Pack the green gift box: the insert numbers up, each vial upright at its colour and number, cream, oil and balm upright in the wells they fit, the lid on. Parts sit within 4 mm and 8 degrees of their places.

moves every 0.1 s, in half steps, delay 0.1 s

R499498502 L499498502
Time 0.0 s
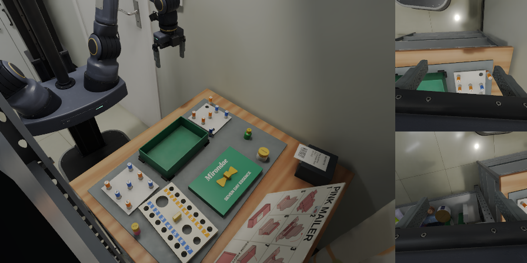C548 R352634343500600500576500565110e310565409 L478642471500600500576500565110e422564522

B504502503
B516507512
B531513523
B544519533
B549522537
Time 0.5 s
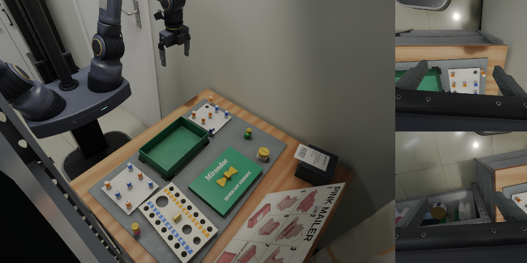C548 R366634339500600500573500568110e319565404 L486641473500600500573500568110e427564521

B551523539
B547521536
B537517529
L495498503 B523510518
hold
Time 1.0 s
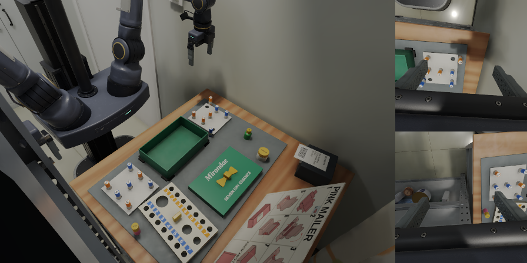C548 R408634331499600500564500577110e353565390 L511642478499600500564500577110e445564520

hold
hold
hold
hold
hold
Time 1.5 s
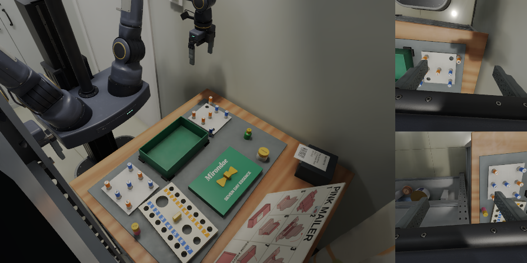C548 R408634331500600500564500577110e356565389 L510642479500600500564500577110e446564520

hold
R516508500500484500460 L500504497500500500460
R538520499500468500460 L505512491500500500460
R565534496500460500460 L512524484500500500460
R579542495500460500500 L516530479
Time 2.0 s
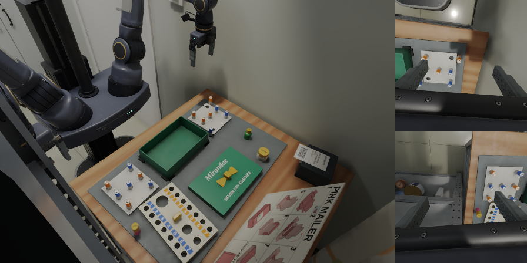C548 R414637331500600500552500585110e359565387 L511644477500600500564500577110e448564519

R589546496500460500500 L518538473
R591548497498460499460 L521542470498500499460
R589546496498462499460 L522544469498500499460
R589546496500460497460 L521542470500500500463
R590548494501460498466 L522544469
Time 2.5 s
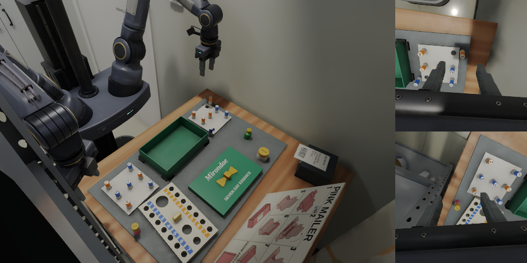C548 R437649330499600500518500598056e374570376 L517654470500600500564500577044e457565513

R588546494500462500500 L521542468
R589546496498462499500 L521542468
R591546497498460499500 L521544468
R588548497498460499500 L521544470
R586546496498462499500 L521542470
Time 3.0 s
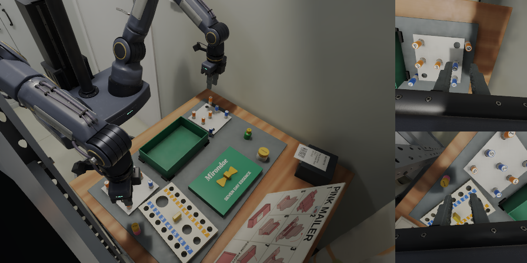C548 R461662329499600500482500598029e394582367 L523666461499600500564500577029e469568504

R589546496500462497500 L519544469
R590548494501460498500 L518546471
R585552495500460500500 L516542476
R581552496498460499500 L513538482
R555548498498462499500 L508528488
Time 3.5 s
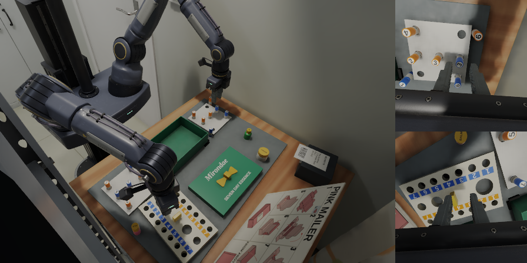C548 R485676327499600501448499586029e414601363 L528678454499600500564500577029e479574496

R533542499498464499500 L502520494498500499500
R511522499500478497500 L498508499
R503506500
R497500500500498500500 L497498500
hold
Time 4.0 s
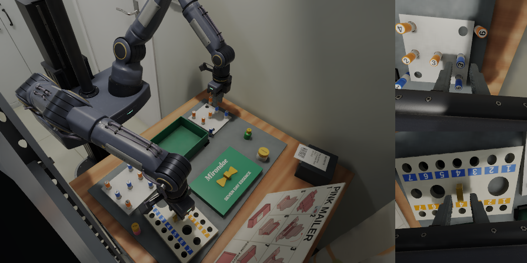C548 R491683327500600501432500573029e422612363 L529682453500600500564500577029e482576494

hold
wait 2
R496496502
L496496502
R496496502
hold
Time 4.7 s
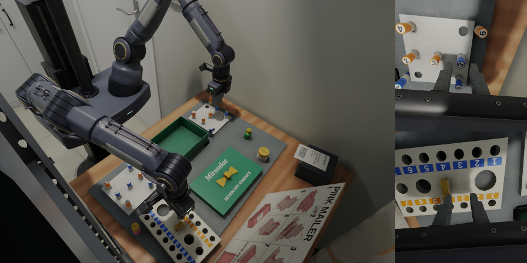C548 R491683327500600500431500573029e422612363 L529682453500600500564500577029e481576494

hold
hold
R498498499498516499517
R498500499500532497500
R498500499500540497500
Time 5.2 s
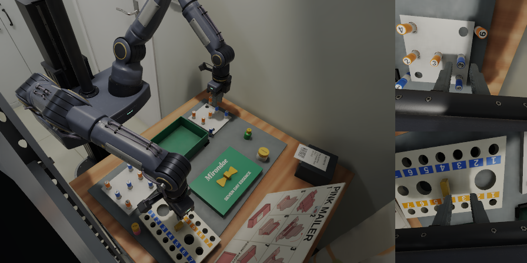C548 R491683327500600500437500578029e422611363 L529682453500600500564500577029e481575494

R500500497500540497500
R501498496500538497500
R500498494498538496500
R500500494498538496500
R498500493500538497500
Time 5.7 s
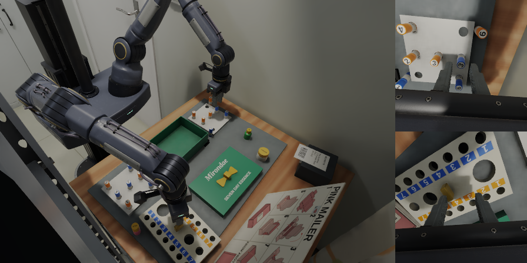C548 R491683326503600499468502595046e422610364 L529682453500600500564500577029e481576494

R499500492500540497500
R499500492500540497500
R501500493500538497500
R501500490500538497500
R501500490500538497500
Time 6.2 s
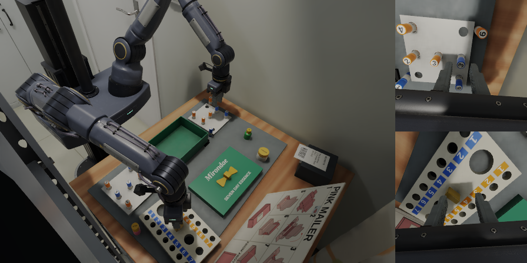C548 R492683324505600498503502600046e422610364 L529682453500600500564500577029e481575494

R501500490500538497500
R499500492500538497500 L499500502
R498500493498538496500
R500500494498538496500 L497502500
R500500494500538497500
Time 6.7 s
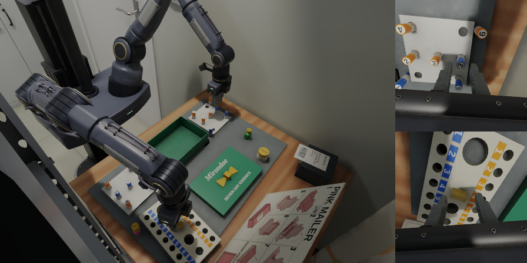C548 R493684321506600495535502594046e423611364 L529682453500600500564500577029e481576494

R500500494500538497500 L498502499
R498500496500540497500 L500504500
R498498496500538497500 L500506500
R498502499500534497500 L499510502
R498516499500522497500 L500518500
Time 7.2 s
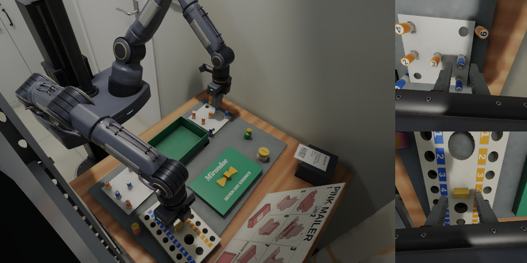C548 R493684319506600493568501574046e424611365 L529683452500600500564500577029e482576493

R497530500 L498524499
R497534500 L498526499
R499526502 L497522500
R497512503 L499514502
hold
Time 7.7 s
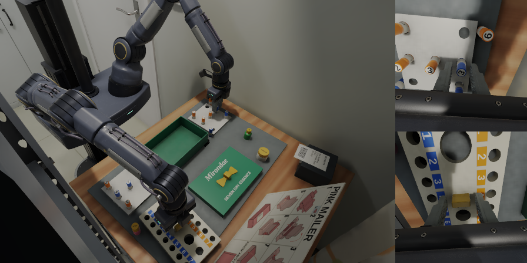C548 R493691319507599492572500569046e425613365 L529690452500600500564500577029e485578491

R497498500
R497498500500500500479 L498496499500500500483
R497500500 L498498499
hold
L499500502
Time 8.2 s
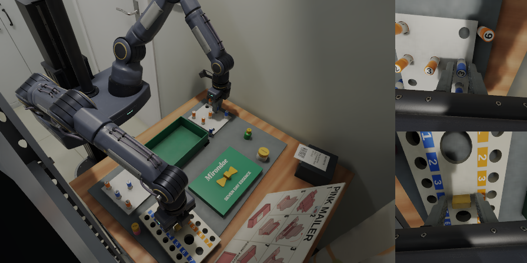C548 R493691319507599492572500569046e425613365 L529690452500600500564500577016e485579491

hold
hold
L499500502500500500496
hold
R499498502500500500496
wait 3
R499488502 L499486502
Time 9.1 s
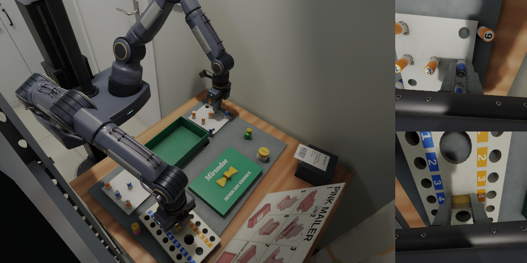C548 R493691319507599492572500569029e425613365 L529690452499600500564501577015e485579491

R499474502 L499470502
R497454500 L497446500
R496440502 L497432500
R496440502 L496442499
R498444506500504500500 L493456499
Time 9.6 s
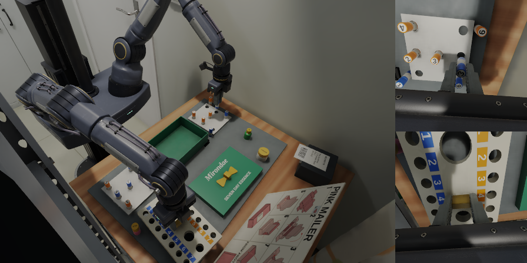C548 R493681319507599492572500569029e424610366 L530679452500600500564500577015e481575494

R496456520500516500500 L487466499
R494462540500530500500 L480466498
R493476563500538500500 L472472499
R492488578500540497500 L466478499
R490498584501540498500 L464486498
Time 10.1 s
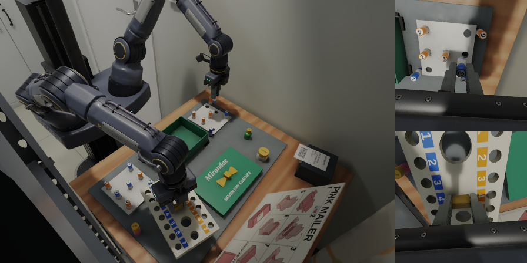C548 R492673329505599491586500551029e422600371 L525671452500600500564500577015e476572497

R490498587501540498500 L464488498
R491498586501538498500 L470492498
R491498586501538498500 L474494499
R491498583501540498500 L482494500
R491498586501540498500 L487494499
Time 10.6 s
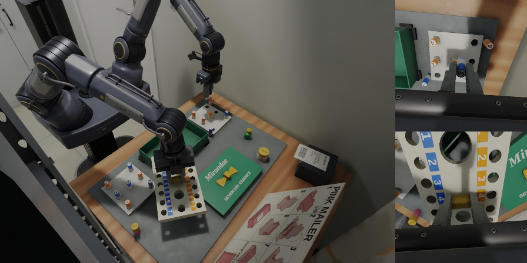C548 R490673352503599490598498518029e419588383 L517669451500600500564500577015e471569499

R491498586501540498500 L493496499
R490498587500540500500
R491498583500538500500e500482543 L497500500
R491498586501540498500
R491498586501540498500
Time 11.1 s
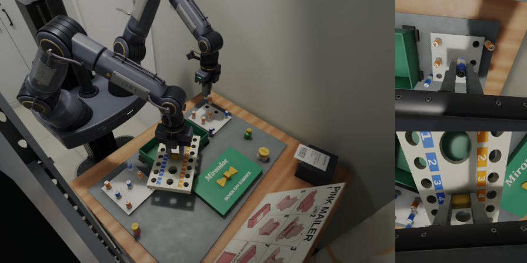C548 R488673374501599490598498482029e419581396 L516668451500600500564500577015e470568500

R490498584501538498500
R490498584501540498500
R491500580501540498500
R494504561501540498500
R494508540500536500500
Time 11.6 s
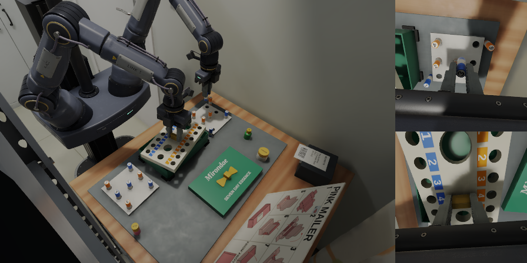C548 R486673395498600491586497448029e418577409 L516668451500600500564500577015e470568500

R496504520500524500500
hold
R497498500
hold
hold
hold
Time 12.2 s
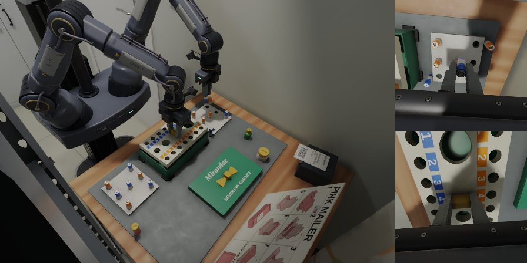C548 R485674399497600491577497436029e419577413 L516668451500600500564500577015e470568500

R498500499500500497500
R498504499
R497508500
R497510500
R494506500
R492502501
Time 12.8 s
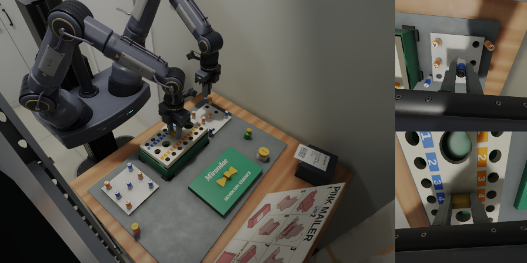C548 R486676399498600491577496436029e419577413 L516668451500600500564500577015e470568500

R493504499
R496506499
R498510499502500504500
R500510500502500507500
R500506500502500507500
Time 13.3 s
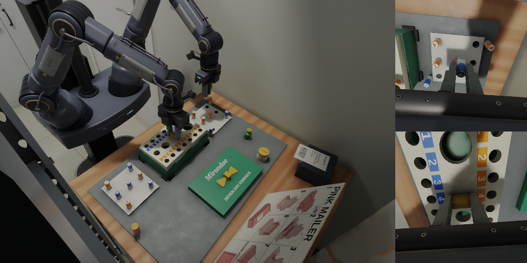C548 R485678399497600491577497436029e420578413 L516668451500600500564500577015e470568500

hold
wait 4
R498498499
hold
hold
hold
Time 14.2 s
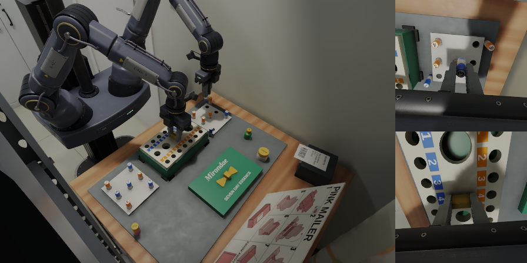C548 R485679399494599492577500436029e422580412 L516668451500600500564500577015e470568500

R497516500
R497534500
R497548500
R498548499
R497536500
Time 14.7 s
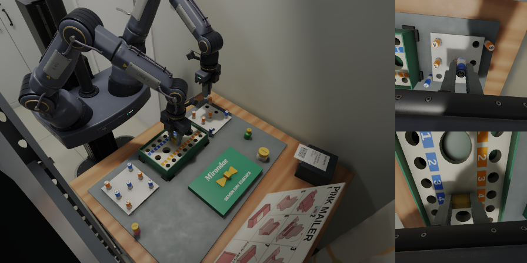C548 R485686399494599492577500436029e425582413 L516668451500600500564500577015e470568500

R497518500
R497506500
hold
hold
R497500500498500499510 L494498498
L490498494
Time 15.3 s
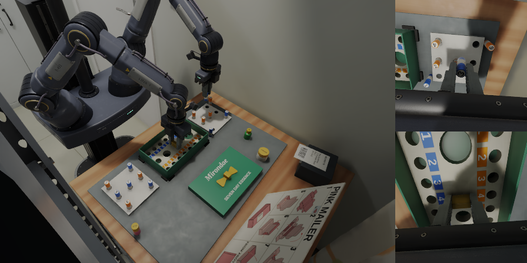C548 R485690399494599492577500436029e427584412 L516668451500600500564500577015e470568500

R497498500 L485498487
R497494500 L480500483
R498478499 L476500479
R498460499 L474500475
R497444500 L471500472
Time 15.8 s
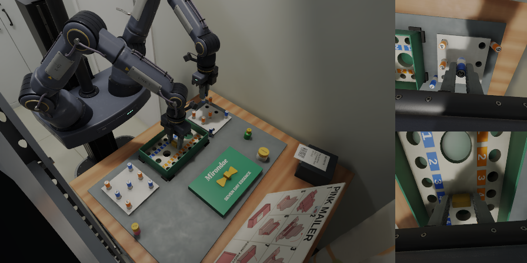C548 R485689399494599492577500436039e426583413 L513669448500600500564500577015e470568498

R497438497500496500490 L467500471
R492458485502484501500 L467500471
R485482471503470500500 L468502469
R481498462503462500500 L468502469
R480500459503460500500 L467500468
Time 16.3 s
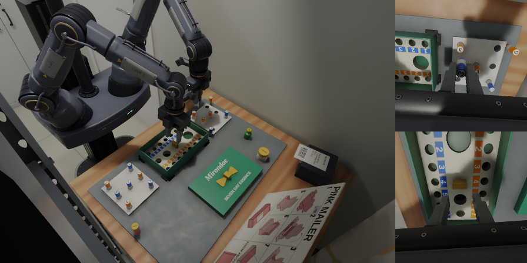C548 R484678396495600492584500445039e420579410 L506669440500600500564500577015e469568495

R477500456503462500500 L468500469
R479498455503462500500 L467500468
R479498457503462500500 L468502469
R479498457502460501500 L468502472
R477498456503460500500 L467502471
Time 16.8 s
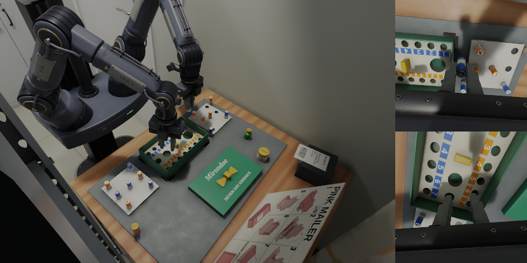C548 R479678384497600493597501478029e416577400 L498670432500600500564500577015e469568491

R479500457503462500500 L468500469
R480500456503462500500 L468500469
R479498457502462501500 L470500471
R479498457502462501500 L468502469
R479498457503460500500 L468502469498500499500
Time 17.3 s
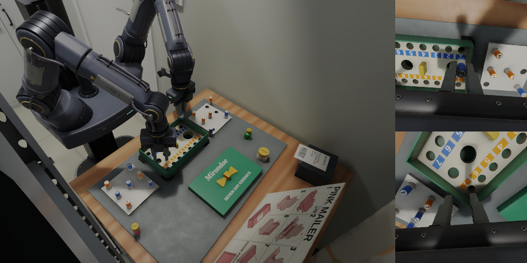C548 R474678373499600495599502513029e411577391 L490670424500600500564500577015e469568486

R479500457503460500500 L470504471
R479500457503462500500 L470504474
R479502460503462500500 L471508475
R479504460502460501500 L474512478
R484508470502460501500 L482516484
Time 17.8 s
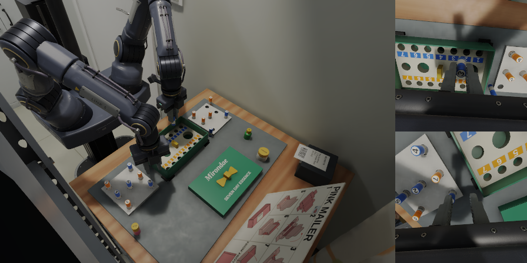C548 R469678361500600497588501547029e405578382 L482672416500600499564500577015e468569479

R489512477503462500500 L488522492
R493514486503462500500 L494538498
R495514493503464500500 L497550500
R497508500502476501500 L500536503
hold
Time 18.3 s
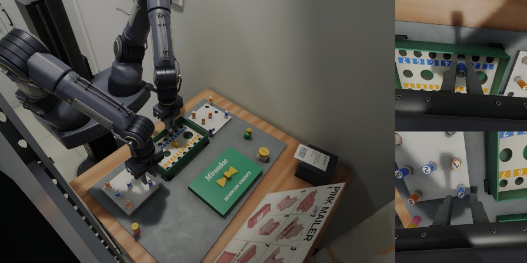C548 R467681356501600500566500575029e403580375 L480681413500600500564500577015e470572473

hold
L499498502
hold
hold
R500498503
hold
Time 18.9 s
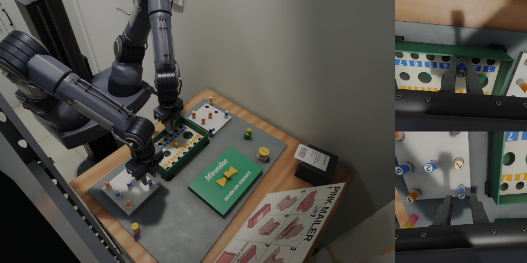C548 R467682356500600500563500577029e403581375 L480682413500600499564500577015e470572472

hold
hold
R499520502 L498504499
R499538502 L498508499
R500542500 L500512500
R500530500498500499483 L499516502
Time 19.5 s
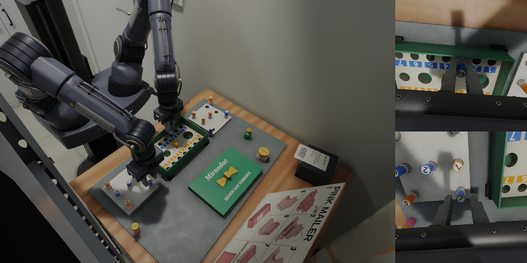C548 R467686356500600500563500577029e405582374 L480683413500600499564500577015e470572471

R499516502 L499524502
L499528502
L499520502
hold
hold
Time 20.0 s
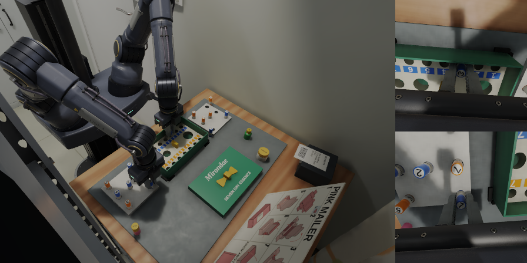C548 R467690356500600500564500577015e407584374 L480689413500600500564500577015e472574468

hold
R497498500500500500496
hold
hold
hold
R499486502 L499498502500500500510
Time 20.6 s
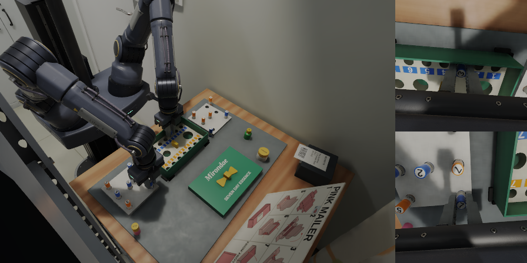C548 R467690356500600500563500577015e407584374 L480689413500600499564500577015e471574468

R499470502 L499498502500500500504
R502446501 L499496502
R499432504e473482506 L499494502
R495430517e472478510 L499484502
R492440533 L499470502
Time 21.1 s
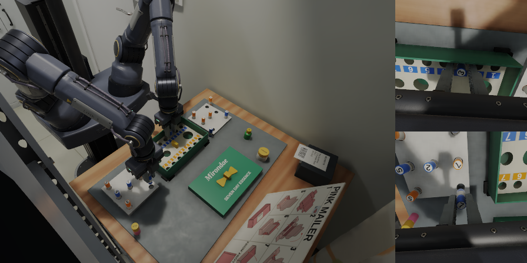C548 R467679356500600500564500577015e403580375 L480688413500600499564500577019e471574468

R491460556 L499454502
R488480572 L502448507500500500510
R484492582 L525458530
R484498582 L548480558
R484502582 L563496577
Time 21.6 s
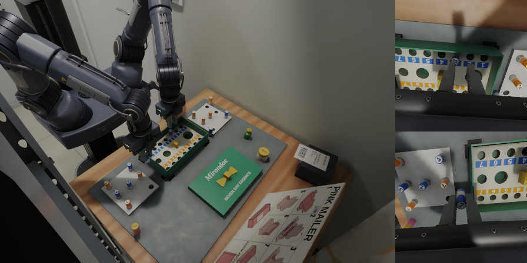C548 R464671372501600499563500577015e397573382 L483678417500600499564500577025e469571476

R484504579 L566500582
R487514566503500500500 L568500586
R492528546 L565504581
R494546524 L549516562
R496552507 L532524542
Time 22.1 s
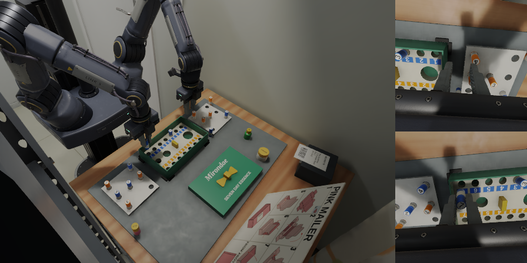C548 R461676389500600500563500577015e397571387 L501679438500600499564501577029e471569490

R497536500 L514516520
R498514499
L497498500501500498500
R497498500
hold
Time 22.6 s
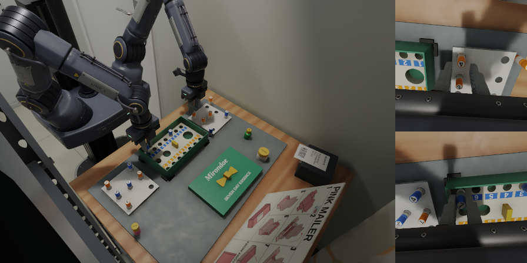C548 R460682389500600500564499577015e401573387 L503681442500600500564500577029e473570492

L500502500
R499502502 L499520502
R499508502 L499538502
R499512502 L499540502
R497516500 L499528502500500500483
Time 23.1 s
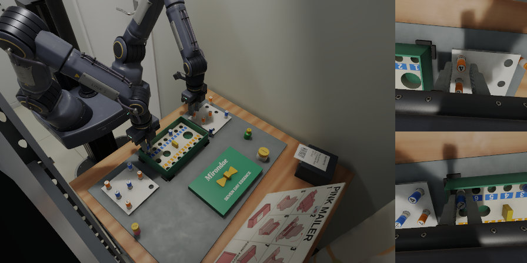C548 R461684389500600501563499577015e401573387 L504687442500600500564500577029e475571490

R497524500 L497516500
R499528502 L497506500
R499520502
hold
hold
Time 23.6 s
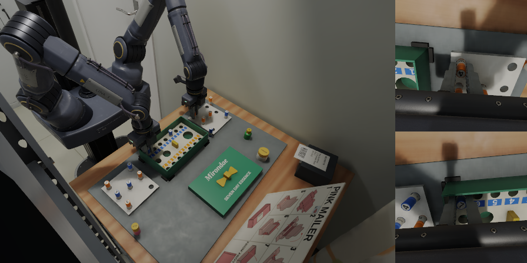C548 R461689389500600501563499577015e405575386 L504690442500600500564500577015e477573487

hold
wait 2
R499498502500500500510 L499484502
R499498502500500500503 L499468502
R499496502 L497448500
R499494502 L495432496
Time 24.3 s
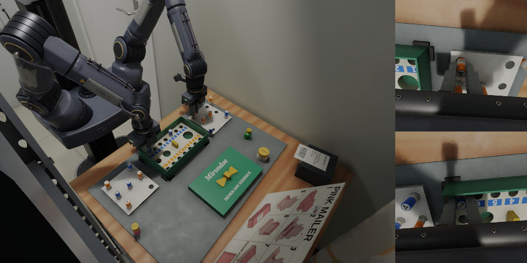C548 R461689389500600501564499577015e405575386 L504687442500600500564500577015e475572489

R499482502 L494428479
R499470502 L492438458
R498454499 L486460431e507506474
R495448493500500500511 L483484413
R482462466 L483496408
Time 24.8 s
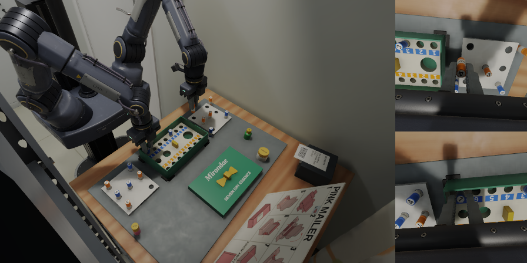C548 R461683389500600500564499577018e401573387 L502672434500600500564500577015e471569491

R468480434 L481498403
R458492412 L481500403
R454496404 L481500403
R453500402 L483500405
R451500401 L483502408
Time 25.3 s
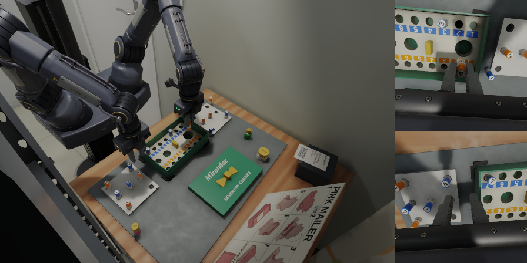C548 R453678373500600501563499577029e391571382 L498672408500600500564500577015e475575473

R453502402 L485514423
R456504405 L488528441
R467514428 L492546469
R477522453 L498552490
R489518482 L500534503
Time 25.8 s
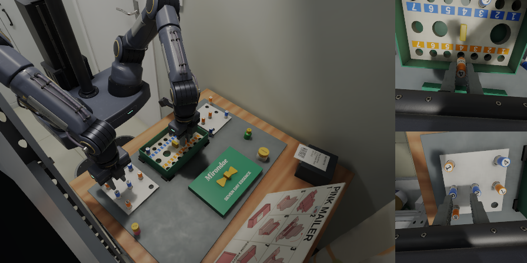C548 R443679349500600501563499577029e385574374 L495676391500600500564500577015e476583457

L502512504
hold
hold
hold
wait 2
R500498503
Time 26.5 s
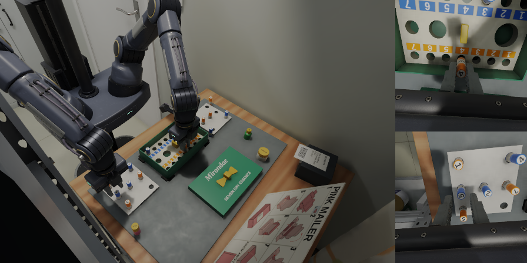C548 R441682345500600501564499577029e385575373 L496682390500600500564500577015e477584456

L500500503
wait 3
R499518502 L499502502
R499538502 L497508500
R499540502 L499514502
R499528502498500499483 L499516502
